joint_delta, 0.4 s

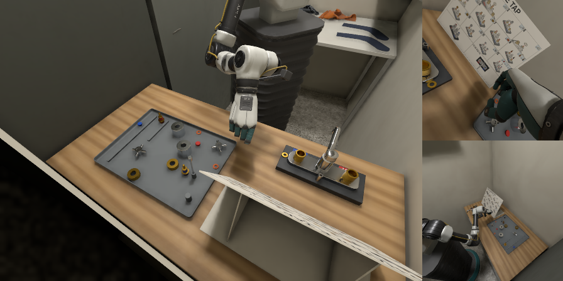R joints 8 28 108 8 -84 36, 465 -407 129, 0 0 -100, 86 -50 -1, 14, tips 17 27 106, 17 67 108, 6 44 74, -10 40 66, -21 39 60. Torso joints 448. Base. Camera 808 -639 589, -61 20 -76, 36 93 -4

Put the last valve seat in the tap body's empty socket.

R503490502490493495501t500500500i500500500m500500500r500500500l501500500 B502513513
